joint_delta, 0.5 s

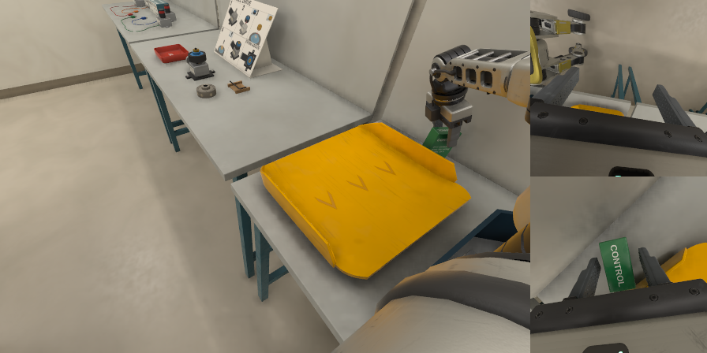R joints 88 76 -111 43 -98 74 91, 318 -755 94, -20 -35 -91, -87 49 1, 58. L joints 124 37 -85 96 -59 110 156, 380 150 406, 0 0 -100, 100 0 0, 110. Torso joints 460. Base. Head -32 45. Camera 109 -43 485, 60 -37 -71, -53 -85 0

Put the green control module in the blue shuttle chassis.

R499499500499500499499464 B500500500 E501500
